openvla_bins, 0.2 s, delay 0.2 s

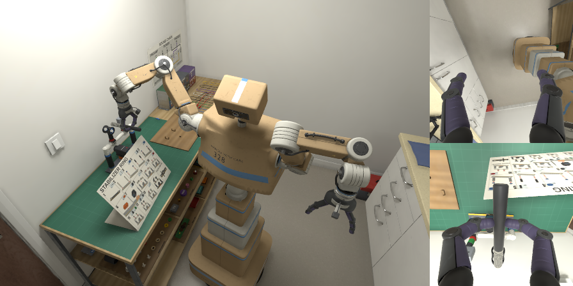R -452 -75 1369, 3 77 63, -36 60 -72, 14, tips 0 -18 129, 0 12 130. L 402 271 891, -1 76 65, -86 -34 39, 126, tips 0 75 146, 0 -74 147. Base. Camera 1164, 1 -76 -65

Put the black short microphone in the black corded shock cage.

128 140 138 129 127 129 0 128 128 128 128 128 128 128 128 128 128 128 128 255 128 128 128 128 128 128 128 128 128
